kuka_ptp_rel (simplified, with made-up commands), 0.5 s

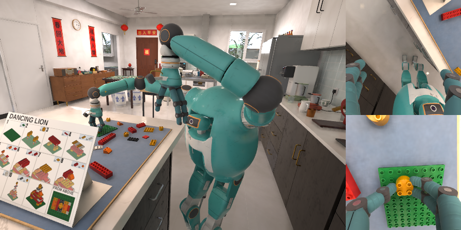R joints 88 81 -89 66 -76 79 -114, 510 -522 42, 0 -3 -100, 46 -89 2, 22, tips 0 -20 144, 12 19 146, -12 19 146. L joints 115 58 -58 92 -65 115 -22, 414 147 322, 0 0 -100, 0 -100 0, 126, tips 0 75 145, 12 -74 147, -12 -74 147. Torso joints 477. Base. Camera 734 622 502, -55 -78 -31, -82 57 4

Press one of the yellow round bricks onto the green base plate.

R: PTP_REL {A1 -1.80, A2 -1.42, A3 -0.06, A4 -1.56, A5 -0.02, A6 -1.58, A7 -1.10}
R: GRIP(6.5)
L: PTP_REL {A1 0.25, A2 -0.49, A3 -0.15, A4 -0.65, A5 -0.23, A6 0.14, A7 -0.16}
